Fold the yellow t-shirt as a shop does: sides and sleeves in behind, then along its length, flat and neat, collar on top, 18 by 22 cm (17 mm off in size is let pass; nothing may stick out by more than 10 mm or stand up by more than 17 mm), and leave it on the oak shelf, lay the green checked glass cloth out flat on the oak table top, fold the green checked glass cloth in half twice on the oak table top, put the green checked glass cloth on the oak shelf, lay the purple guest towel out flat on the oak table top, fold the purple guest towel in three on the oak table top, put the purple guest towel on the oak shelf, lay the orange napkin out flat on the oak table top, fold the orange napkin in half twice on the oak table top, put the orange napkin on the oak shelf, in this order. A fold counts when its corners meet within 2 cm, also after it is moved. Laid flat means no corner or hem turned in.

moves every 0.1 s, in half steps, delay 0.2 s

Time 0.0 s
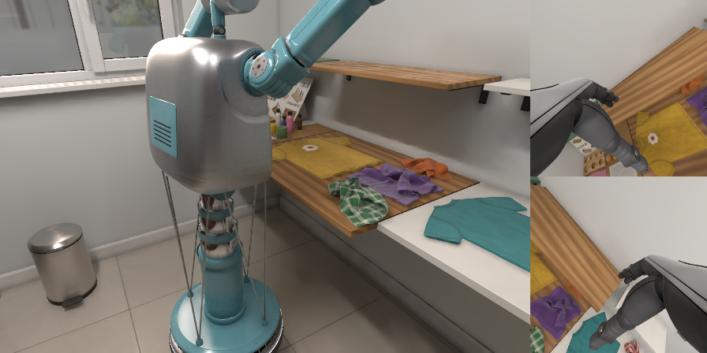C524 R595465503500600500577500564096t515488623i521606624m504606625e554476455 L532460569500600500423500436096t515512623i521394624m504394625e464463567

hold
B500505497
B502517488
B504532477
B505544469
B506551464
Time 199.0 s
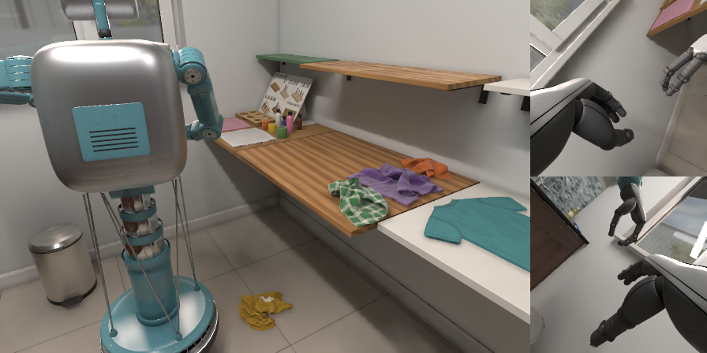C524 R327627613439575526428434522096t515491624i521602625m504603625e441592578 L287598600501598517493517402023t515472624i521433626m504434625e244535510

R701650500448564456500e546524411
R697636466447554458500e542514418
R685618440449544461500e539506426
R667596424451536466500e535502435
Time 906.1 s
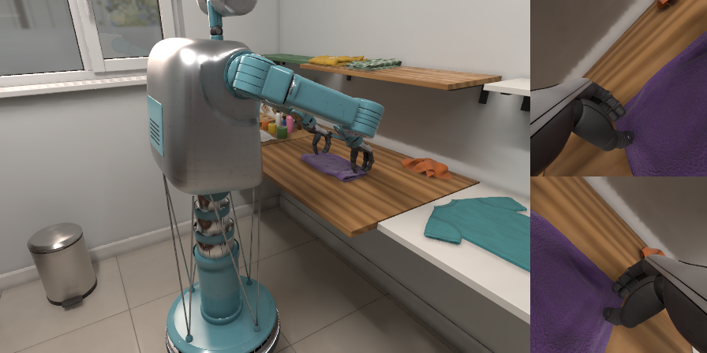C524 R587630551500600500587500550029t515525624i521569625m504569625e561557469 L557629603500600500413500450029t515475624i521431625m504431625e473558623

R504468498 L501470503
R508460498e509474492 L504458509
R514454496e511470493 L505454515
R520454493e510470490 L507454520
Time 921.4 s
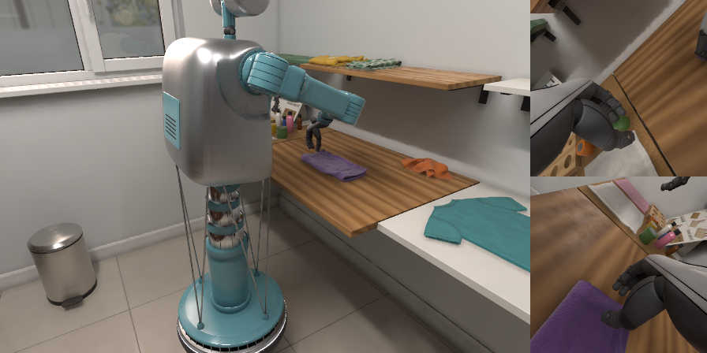C524 R548622598503600493458508591038t515520624i521574625m504574625e560559510 L501591648500600500413500450029t515475624i521431625m504431625e408530650

R501516505
R501520505
R501522505
R501522505
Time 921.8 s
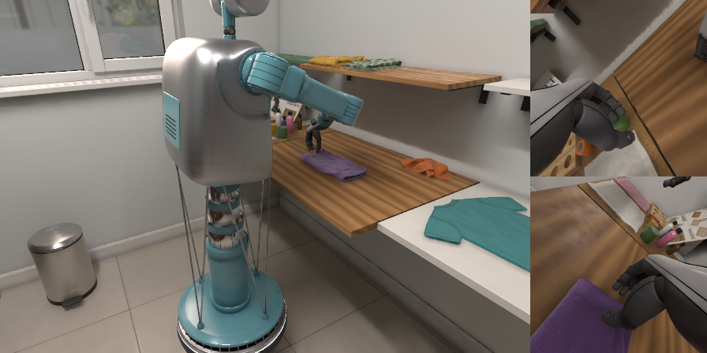C524 R548625599503600493458508591038t515520624i521574625m504574625e558560511 L501591648500600500413500450029t515475624i521431625m504431625e408530650

R501520505
R501522503
R500520500
R500514500
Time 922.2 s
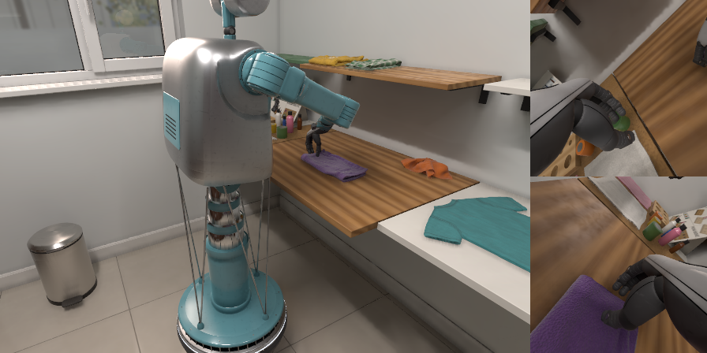C524 R549629600503600493458508591038t515520624i521574625m504574625e556562513 L501591648500600500413500450029t515475624i521431625m504431625e408530650

R500508500
hold
hold
hold
R500504500498500499500
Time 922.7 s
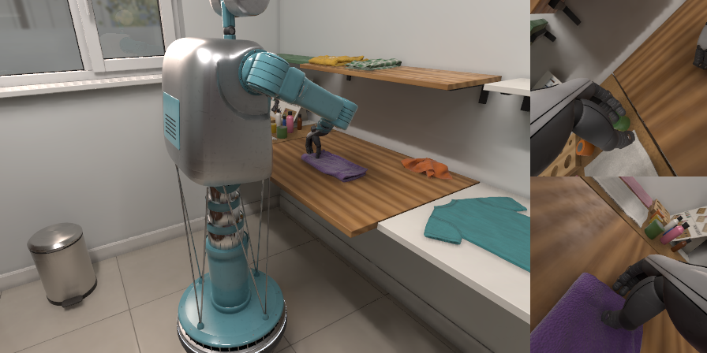C524 R549632600503600493458508591039t515520624i521574625m504574625e555564514 L501591648500600500413500450029t515475624i521431625m504431625e408530650

Rt501500501
R500506500497500498500
R500506500495500497500
hold
R501504498498500499500
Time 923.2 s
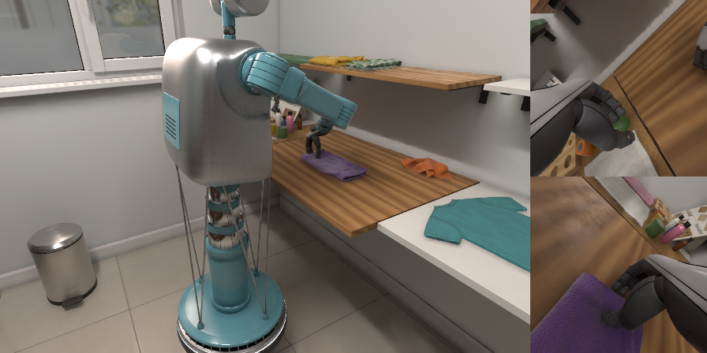C524 R549632600504600491458510590039t515519625i521574625m504574625e554563515 L501591648500600500413500450029t515475624i521431625m504431625e408530650

R499504497498500499500
Rt501500500
hold
hold
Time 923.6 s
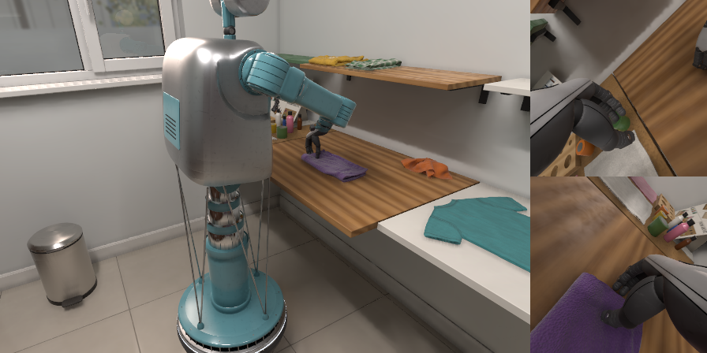C524 R549632600506599489459513590038t515520625i521574625m504574625e554563516 L501591648500600500413500450029t515475624i521431625m504431625e408530650

R502504497497500501500t500506500i500496500m500495500
R503504495496500500500
R501504494495500497500t500506500i500496500m500495500
R500506496495500497500t500506499i500496500m500495500
R500506496494500499500t500506499i500496500m500495500
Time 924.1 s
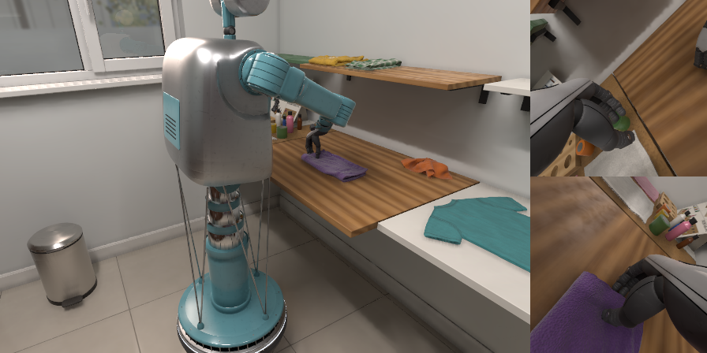C524 R549632599506599487458515590032t515523625i521571625m504570625e554562517 L501591648500600500413500450029t515475624i521431625m504431625e408530650

R503504495494500499500i500496500m500495500
R504504493495500497500t501500500i500496500m500495500
R504504493497500498500i500496500m500494500
R504504493497500498500i500495500m500494500
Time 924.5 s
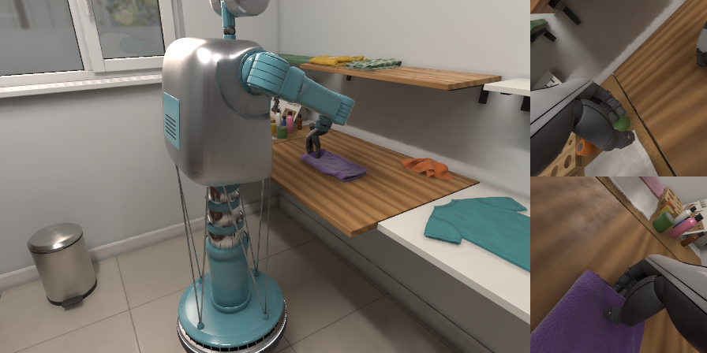C524 R549632598508598483459519589024t514527624i521567625m504565626e553561518 L501591648500600500413500450029t515475624i521431625m504431625e408530650

R504502493i500495500m500494499
R504502493i500495500m500494499
R504502493i500495500m500494500
R504502493i500494500m500495500
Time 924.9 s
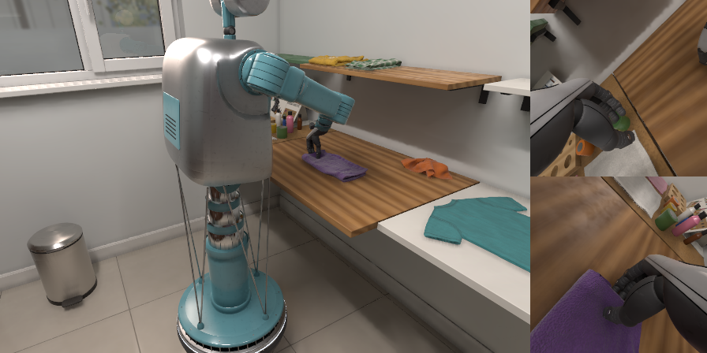C524 R550632597509598481459522589020t515526624i521562626m504559626e554561518 L501591648500600500413500450029t515475624i521431625m504431625e408530650

R504500493i500494500m500494500
Ri500493499m500493499
R502502497t500501500i500492499m500493499
Ri500493499
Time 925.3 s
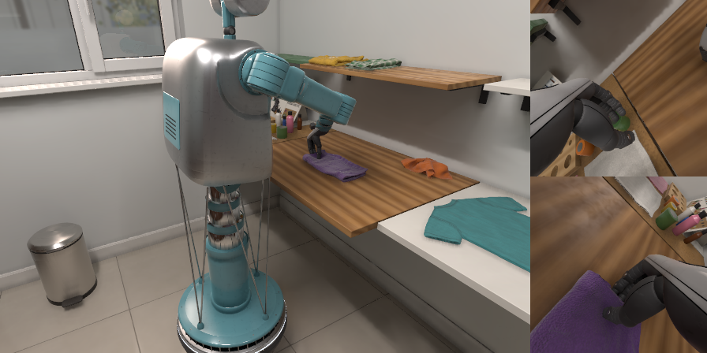C524 R550632596509598480459522589015t515525625i521557626m504554626e554561517 L501591648500600500413500450029t515475624i521431625m504431625e408530650

Ri500493499
Rt500512498i499494497m500496498
Rt502527492i498485493m501492495
Rt504539485i497478489m501488493
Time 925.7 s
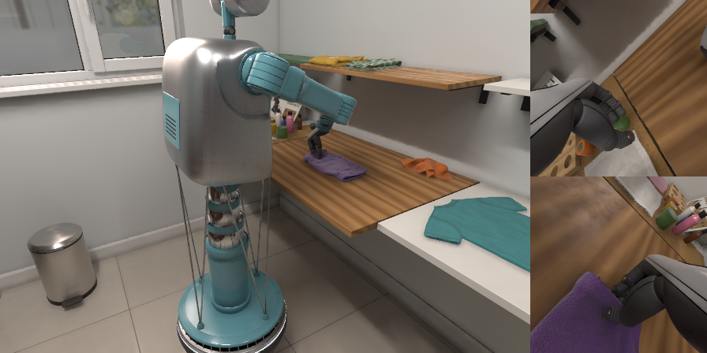C524 R550632596509598480459522589010t515524625i522551626m504548626e555561516 L501591648500600500413500450029t515475624i521431625m504431625e408530650

Rt505540482i497477487m501487492
Rt505540482i498477487
Rt505541482i497477487m500487493
hold
